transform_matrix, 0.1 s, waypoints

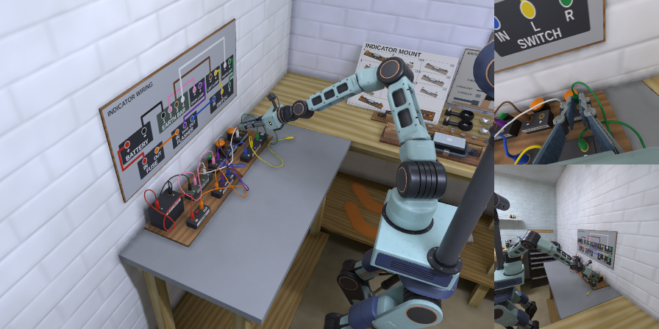R 703 -309 84, 86 -4 -50, -5 -100 0, 11. Base. Camera 147 967 1009, 31 -71 -63, -92 -40 0
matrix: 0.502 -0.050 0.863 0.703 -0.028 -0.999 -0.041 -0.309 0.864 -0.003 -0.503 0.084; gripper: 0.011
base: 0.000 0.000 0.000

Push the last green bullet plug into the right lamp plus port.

matrix: 0.507 -0.055 0.860 0.703 -0.031 -0.998 -0.046 -0.307 0.862 -0.004 -0.507 0.072; gripper: 0.000
base: 0.000 -0.001 0.000
